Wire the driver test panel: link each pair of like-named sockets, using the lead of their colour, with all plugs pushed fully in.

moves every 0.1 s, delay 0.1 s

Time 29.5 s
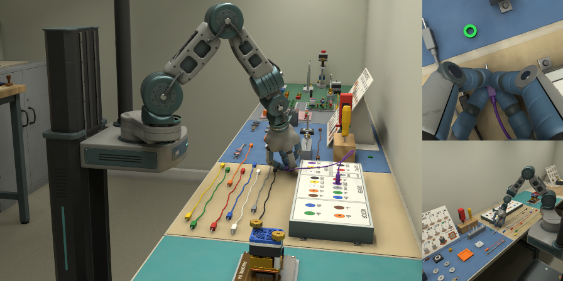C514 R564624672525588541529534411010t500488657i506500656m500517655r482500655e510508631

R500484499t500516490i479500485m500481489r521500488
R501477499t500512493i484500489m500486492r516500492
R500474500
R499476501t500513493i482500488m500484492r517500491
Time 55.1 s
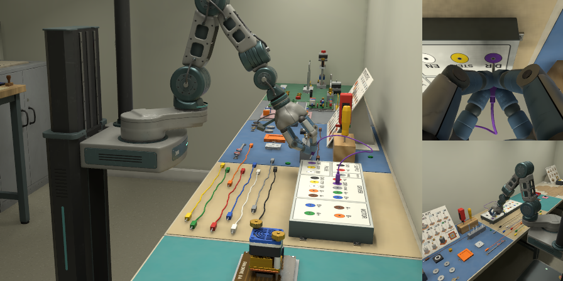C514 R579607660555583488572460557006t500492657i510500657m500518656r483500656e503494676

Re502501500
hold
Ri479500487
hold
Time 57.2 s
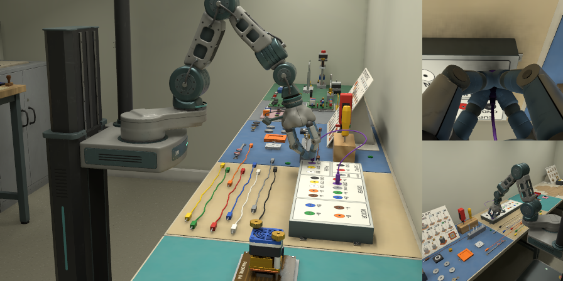C514 R578611661524597495581483556006t500493656i509500657m500517655r484500655e513498674

R501502499504501516500t500514489i475500480m500474484r525500484
R501500499503500511500t500496497i497500494m500492496r507500496
R500500500t500483501i514500500m500505501r494500502
R500499500t500482503i516500502m500506502r492500503
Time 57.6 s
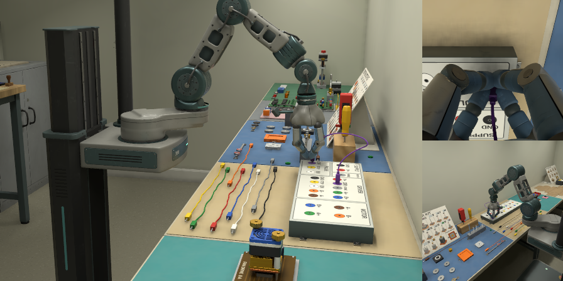C514 R578611661505600499584497555009t500491654i511500655m500518656r483500655e520501672

R501495499500500502500t500486503m500506502r492500503
R504491498m500505502r494500502
R508491498500500503500t500499500m500502500r498500500
R511493498i501500500r501500499
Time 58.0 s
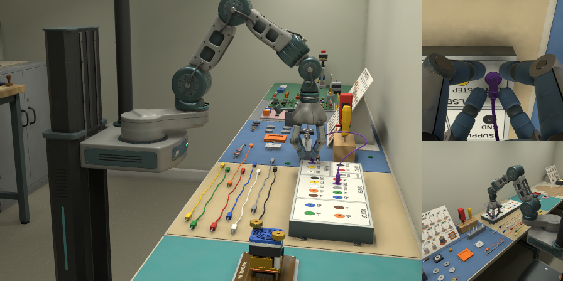C514 R579608660502600499584499555031t500475657i525500658m500524658r475500658e521501671

R509497498501500501500t500501500i499500500m500499500
R503499499m500499500r501500500
R500499500500500500500
Rt500504500i495500500m500495500r505500500
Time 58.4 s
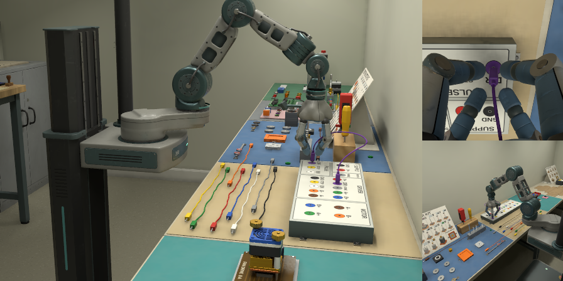C514 R582607660500600500584500555030t500475657i525500658m500524658r476500657e522502670

Ri495500500m500495500
Rt500505500i494500500m500495500r505500500
Rt500505500i494500500m500495500r505500500
R500501500t500505500i494500500m500495500r505500500
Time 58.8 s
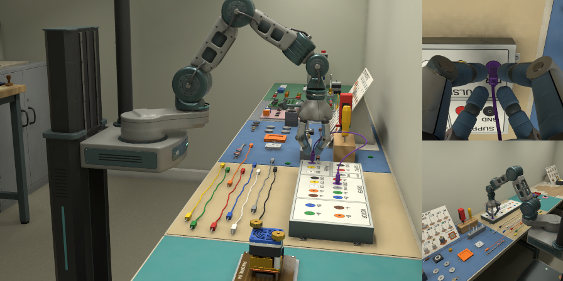C514 R582607660500600500584500555021t500480657i520500658m500519658r481500657e522502670

Rt500505500i494500500m500495500r505500500
Rt500505500i494500500m500495500r505500500
Rt500505500i494500500m500499500r505500500
Rt500505500i499500499m500500499r500500499
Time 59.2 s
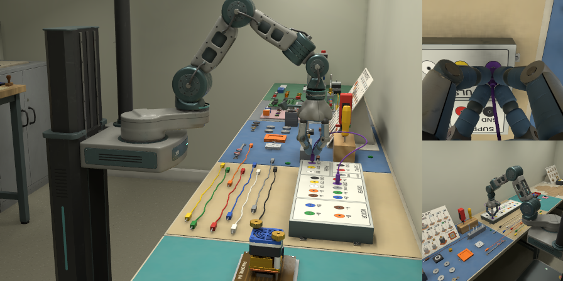C514 R582607660500600500584500555010t500486657i514500658m500515658r485500658e522502670

Rt500501500i497500499m500497499r503500499
Rt500504497i489500494m500489495r510500495
hold
Rt500505497m500491496
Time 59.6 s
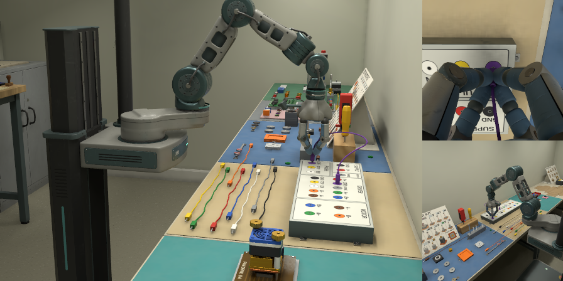C514 R582607660500600500584500555006t500488657i512500658m500513657r487500657e522502670

Rm500492496r508500496
Ri492500497m500491496r510500496
R500502499t500504498i491500496m500490495r511500495
Rt500505498i490500495m500489494r512500494
R500503499t500506497i489500494m500488493r513500493
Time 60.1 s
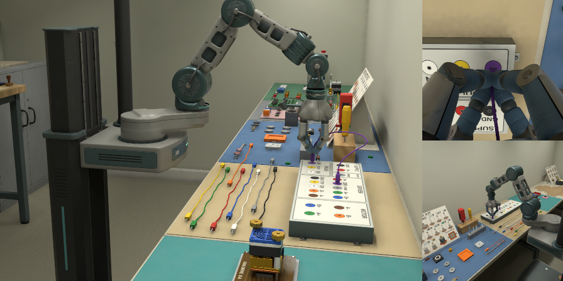C514 R582607660500600500584500555002t500490656i508500656m500512657r488500657e522502670

R500504500t500506497i488500493m500486493r514500492
R500506500t500507496i487500492m500485492r515500491
R500508499i486500492r516500491
R500511499t500508496i485500491m500483491r517500490
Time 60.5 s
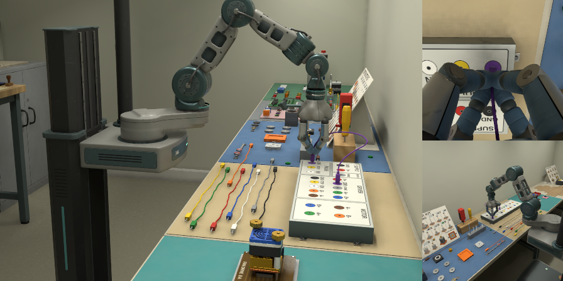C514 R582607660501600500584500555001t500491655i508500656m500511657r488500657e522502670

R500513499t500509495i484500490m500482489r518500489
R500515499i483500490m500481489r519500489
R500515499t500510494i482500489m500480488r520500488
Rt500511494i480500488m500479487r521500487
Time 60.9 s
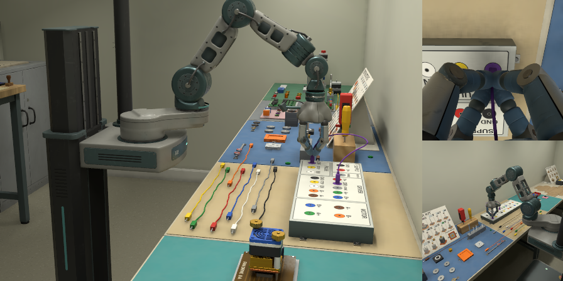C514 R582608660501600500583499555001t500491655i508500656m500511656r489500657e523503670

Rt500511493i479500487r522500486
Rt500512493i478500486m500477486r523500485
R501513499t500513492i477500485m500476484r524500484
hold
R501510499t500506496i486500491m500485490r516500490
R501506499t500493500i504500498m500502497r499500497
R501503499t500485502i516500502m500513501r487500501
R500500499t500483503i518500503m500516502r485500502
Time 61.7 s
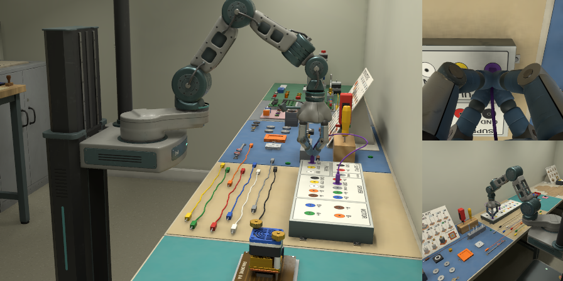C514 R582609660500600500584500555004t500489655i510500654m500512655r488500655e523503670

R500496499i518500504m500515503r484500503
R500492500t500495501i508500501m500507501r493500501
R500487500i502500500r498500500
R500480499t500501500m500499500
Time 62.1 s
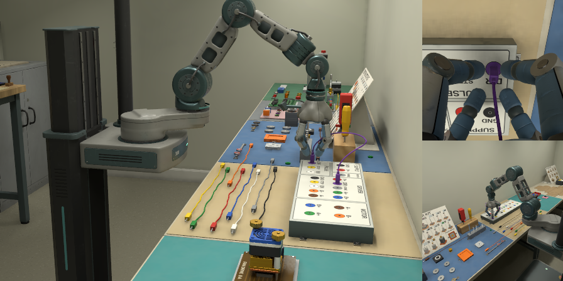C514 R582606660500600500584500555034t500474658i527500658m500526658r473500658e521502670

R498470498500499500500r501500500
R496465495499496501500i499500500e485492505
R490474486497491502500
R484487478495486502500
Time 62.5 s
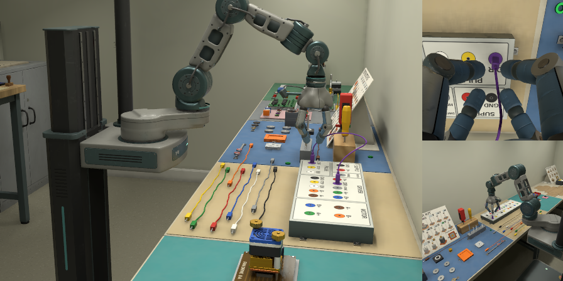C514 R581594658500600498581501558032t500475658i526500658m500526658r474500658e515498672

R481496471494483502500
R479499470494483503500
R479500470494483504500
R479500469494483504500
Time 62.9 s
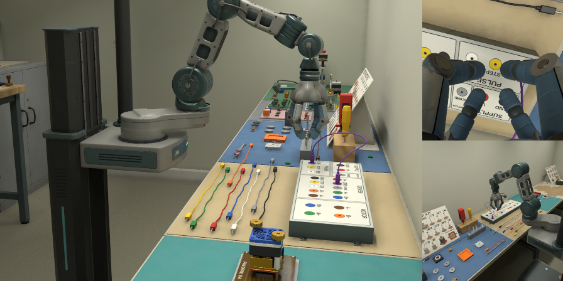C514 R572592646498599490564509576032t500475658i526500658m500525658r474500658e510496669

R479500469494483504500
R479499469494483504500
R479499469494483505500
R479500469494483505500
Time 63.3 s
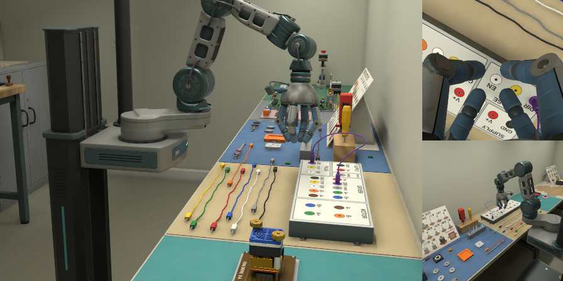C514 R563591632496598481542519589032t500475658i526500658m500525658r474500658e506494666

R480500470494483506500
R480499470494483506500
R480499470495484506500
R480499470495484507500
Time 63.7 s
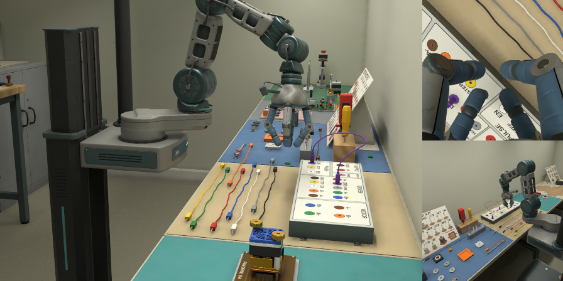C514 R554591618494596472517529594032t500475658i526500658m500525658r474500658e502493663

R480499470495484507500
R481499471495484507500
R480500471495484508500
R480502470495484508500e498500495
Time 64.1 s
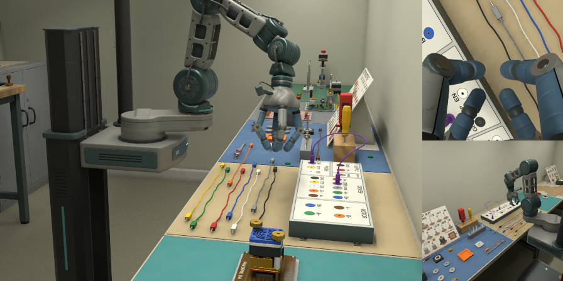C514 R545591605492593464491536593032t500475658i526500658m500525658r474500658e500492660

R481506470495484508500
R480511472495485509500
R481518471495485509500
R482524472495485509500
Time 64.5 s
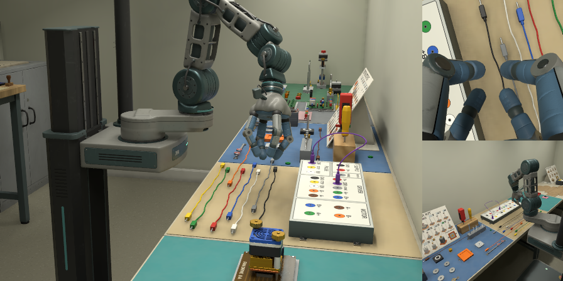C514 R537594592490589455465539585032t500475658i526500658m500525658r474500658e501493655

R486530478496487508500
R490533485497489507500
R495529492498493505500
R497522497499497502500
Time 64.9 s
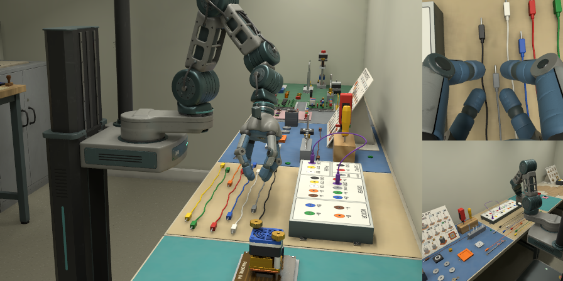C514 R531607583488585449446537575032t500475658i526500658m500525658r474500658e510496646

R499512500
R500504500
hold
hold
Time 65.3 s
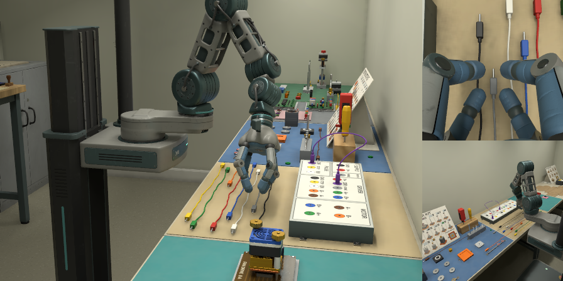C514 R531611583488585448444538574032t500475658i526500658m500525658r474500658e512497644

R499518500500501500500
R498534500
R499531500500501500500
R500518501t500505500i495500500m500495500r506500500
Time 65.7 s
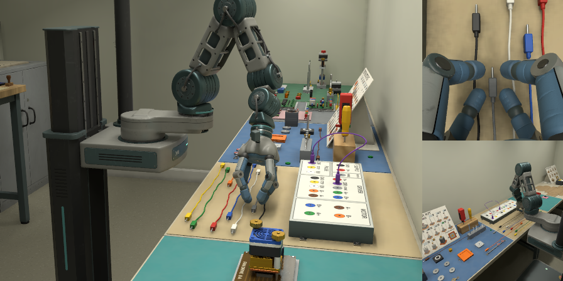C514 R530621583487585448445537575032t500475658i526500658m500525658r474500658e520502639

R500509501
R500506500t500505500i495500500m500495500r505500500
Rt500505500i495500500m500502501r499500501
Rt500505500i495500500m500503501
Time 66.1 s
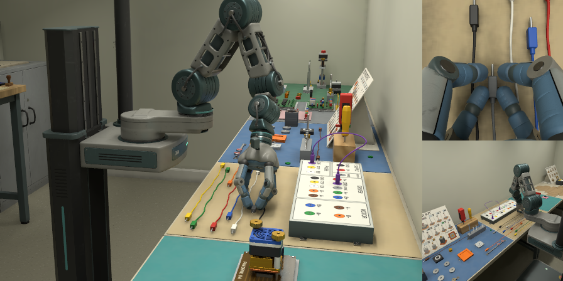C514 R530623583488585448445538575020t500480658i521500658m500519657r481500657e522503638

Rt500505500i495500500
Rt500506500i494500500
Rt500506500i494500500
R500502500t500506500i494500500
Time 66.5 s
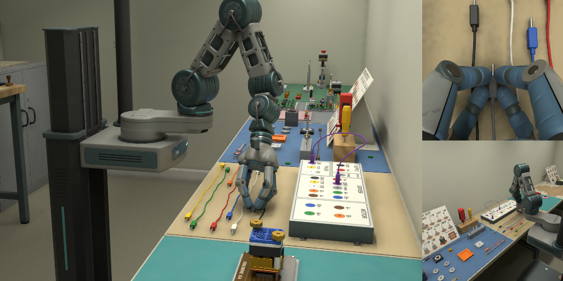C514 R530623583488585448445538575014t500487658i514500658m500520656r481500657e522503638

Rt500506500i494500500r497500501
Rt500506500i494500500
Rt500503499i495500499m500502501r499500501
Rt500509494i487500492m500491496r510500496
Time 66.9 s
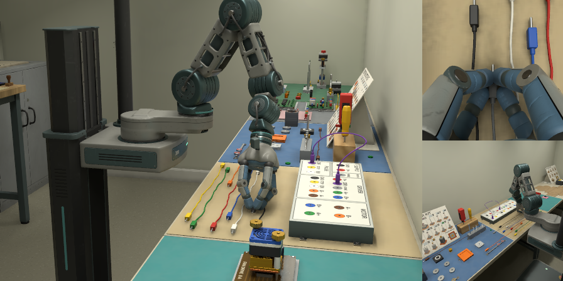C514 R530623583488585448445538575010t500490659i512500659m500520656r481500657e522503638

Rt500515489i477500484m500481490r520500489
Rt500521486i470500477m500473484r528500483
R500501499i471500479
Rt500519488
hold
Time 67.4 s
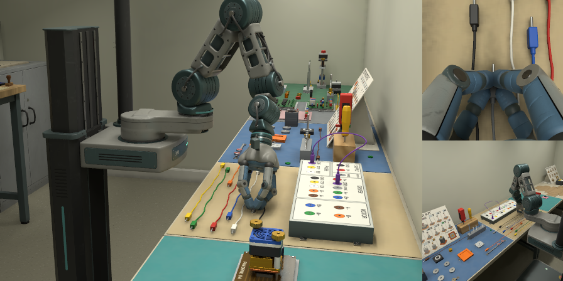C514 R530624583488585448445538575007t500492657i509500657m500518656r483500656e522503638

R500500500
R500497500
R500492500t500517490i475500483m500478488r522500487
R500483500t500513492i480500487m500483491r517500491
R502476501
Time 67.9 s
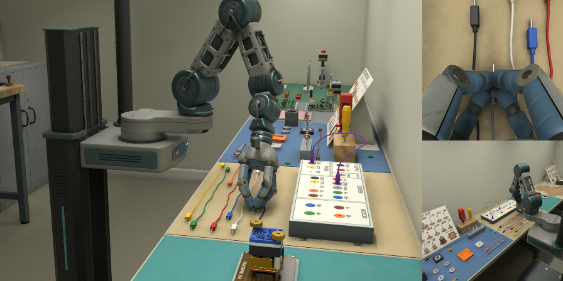C514 R531621583488585448445538575007t500492657i510500657m500518656r483500656e519501640

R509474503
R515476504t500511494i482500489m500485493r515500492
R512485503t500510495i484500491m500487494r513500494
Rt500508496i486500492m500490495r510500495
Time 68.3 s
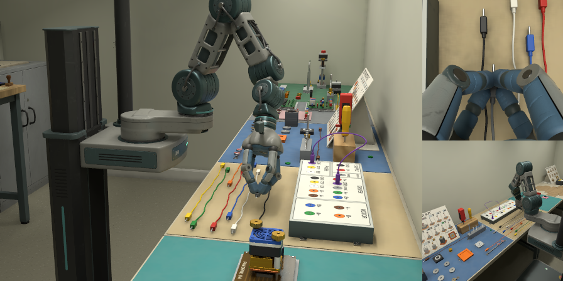C514 R535611584488585448445538575007t500492657i510500657m500519656r483500656e514497645

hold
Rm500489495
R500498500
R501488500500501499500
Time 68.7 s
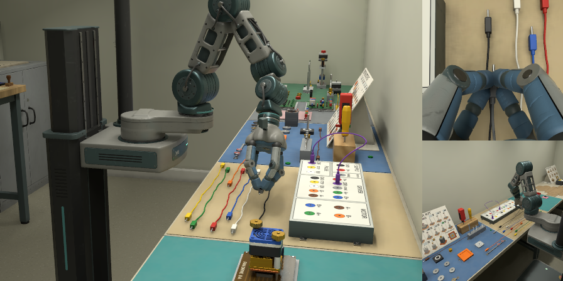C514 R535610585488585448445538575008t500492657i510500658m500519656r483500656e514497645

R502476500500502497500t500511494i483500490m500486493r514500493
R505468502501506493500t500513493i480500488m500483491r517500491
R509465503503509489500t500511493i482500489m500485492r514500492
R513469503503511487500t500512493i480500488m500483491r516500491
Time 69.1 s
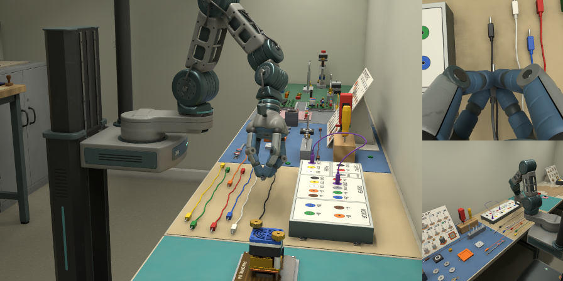C514 R538598585492587451455541579007t500492657i510500658m500519656r483500656e503493650

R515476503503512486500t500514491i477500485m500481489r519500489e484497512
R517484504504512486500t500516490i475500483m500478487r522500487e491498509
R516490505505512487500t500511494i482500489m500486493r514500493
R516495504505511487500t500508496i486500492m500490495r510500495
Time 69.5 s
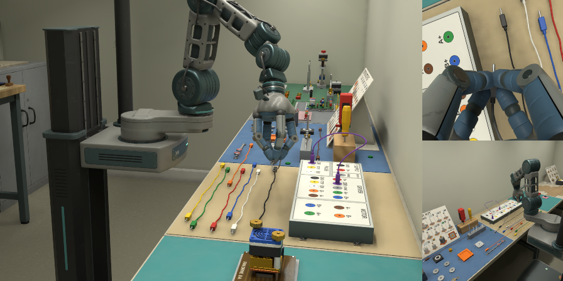C514 R545590587502590456479543588007t500493657i510500657m500518656r483500656e498492654

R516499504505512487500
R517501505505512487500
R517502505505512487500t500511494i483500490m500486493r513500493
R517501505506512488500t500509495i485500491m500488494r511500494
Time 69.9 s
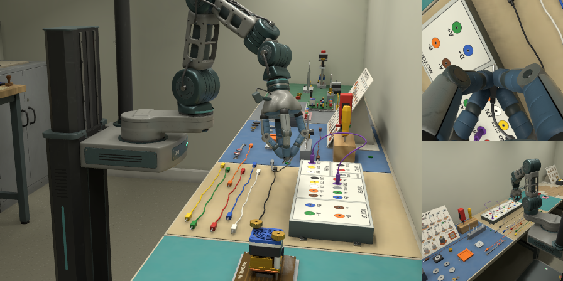C514 R552590590512592462504538592008t500492657i510500657m500519656r483500656e498492654

R517501505507512488500i484500491r512500494
R517502505507512488500
R516502505507512488500t500511493i481500489m500485492r515500492
R517501505507511488500t500508495i486500492m500489495r510500495
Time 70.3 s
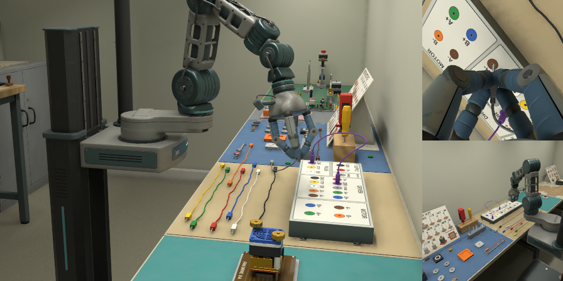C514 R560591592522592468526526593008t500492657i510500658m500519656r483500656e499492652

R517502505507511488500
R518502505508512489500
R517502505509512489500t500510495i484500491m500487494r512500494
R518501505509512489500t500511494i481500489m500484492r515500492
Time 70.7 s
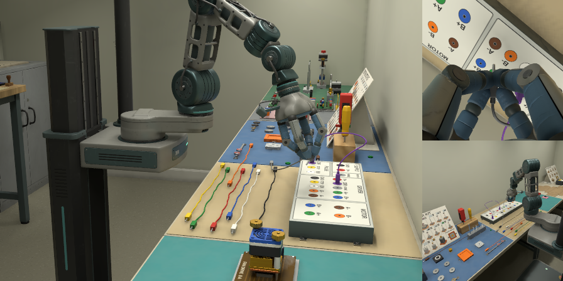C514 R568592594532591474546509588008t500492657i510500658m500519656r483500656e500493650

R517502506509512489500t500513492i478500486m500482490r518500490
R518502506509511490500t500512493i480500488m500484491r516500491
R518501506510511490500t500509495i484500491m500488494r512500494
R518501505510512490500t500508496i486500492m500489495r510500495
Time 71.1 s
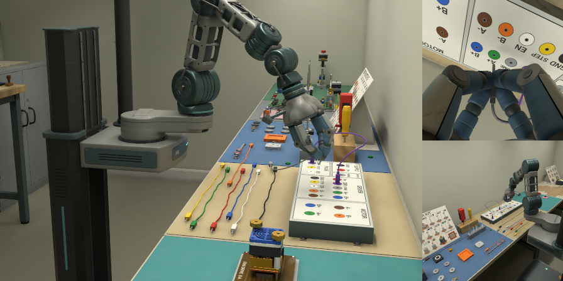C514 R576592597542589480560490579007t500493656i510500657m500519656r483500656e503494648

R518503505511512490500t500509495i484500491m500488494r512500494
R517508506511511490500t500511494i481500489m500485492r515500492
R515513505511510491500t500513492i478500486m500482490r518500490
R511522504509509492500t500515491i476500484m500479488r520500488
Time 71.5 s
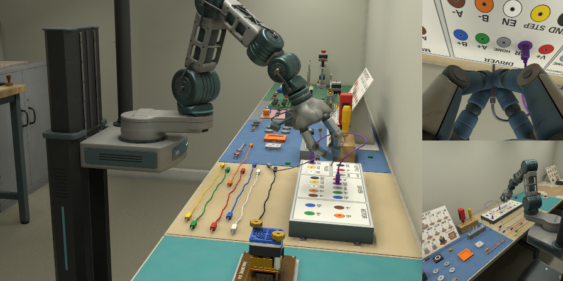C514 R583596600551585486570469564007t500492657i510500657m500519656r483500656e506495643

R507530502507507494500t500517490i473500482m500477487r523500486
R503529501504504497500t500518488i471500479m500474484r525500484
R501522500i471500480
R500512501t500513492i478500486m500482490r518500490
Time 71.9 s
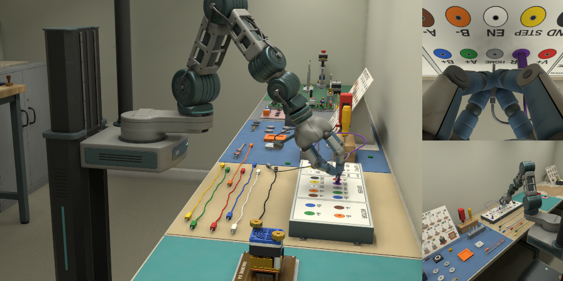C514 R586607600554583488572461557006t500493656i510500657m500518656r484500655e512499637

Rt500512493i479500487m500483491r517500491
hold
Rt500507496i486500492m500490495r510500495
hold
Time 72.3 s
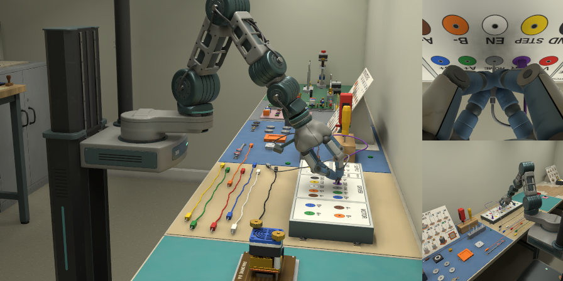C514 R586608600555583488572461557007t500493656i510500657m500519656r483500656e513499636

hold
Rt500509495i484500491m500487494r512500494
Rt500511494i481500489m500484492r515500492
Rt500513492i478500486m500482490r518500490
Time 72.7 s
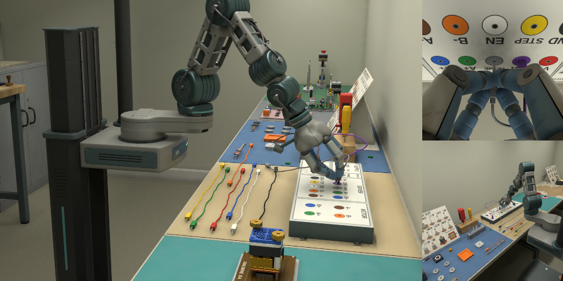C514 R586608600555583488572461557008t500493656i511500657m500519656r483500656e513499636

Rt500512493i479500487m500483491r516500491
Rt500508496i486500492m500489495r510500495
hold
hold
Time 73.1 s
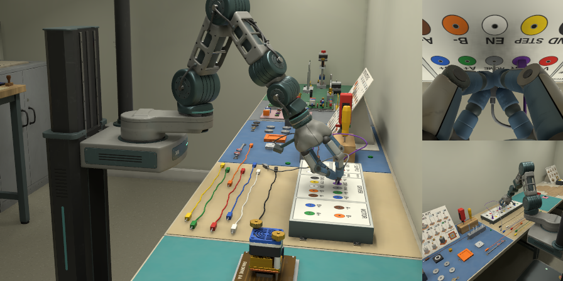C514 R586608600555583488572461557008t500492657i511500658m500519656r483500656e513499636

R501504500501499500500t500511494i481500489m500485492r514500492
R502508500m500484492r515500492
R503507499
R504504499i480500488m500484492r515500492
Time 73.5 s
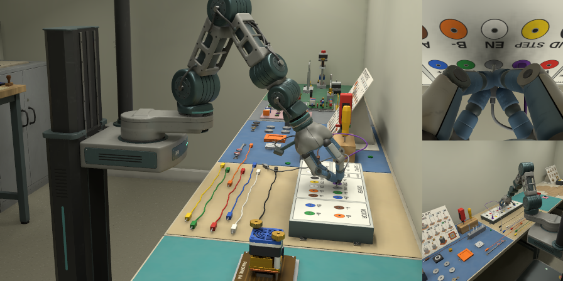C514 R586610600555583489572460557007t500493657i511500657m500519656r483500656e514501634

R504503500t500513493i478500487m500482491r517500491
R504504500t500515491i474500484m500478488r521500488
R500502501500500501500i476500485m500479489r520500489
R495500502501500503500i475500484m500478488r521500488
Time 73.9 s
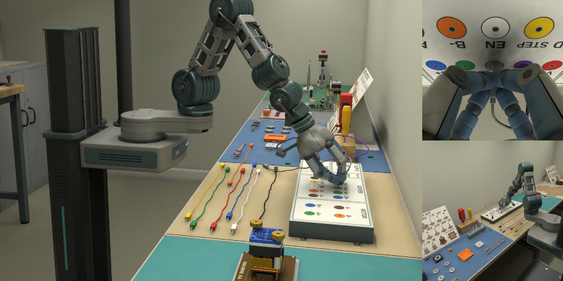C514 R587611600554583489572461557006t500493656i510500658m500518656r483500656e515501634

R493500502501500504500t500517489i471500480m500475485r525500485
R492500502501500506500t500515491i475500483m500478488r521500488
R494501502502500512500t500517489i471500480m500475485r525500485
R499502501504500517500t500519487i468500476m500471482r528500481
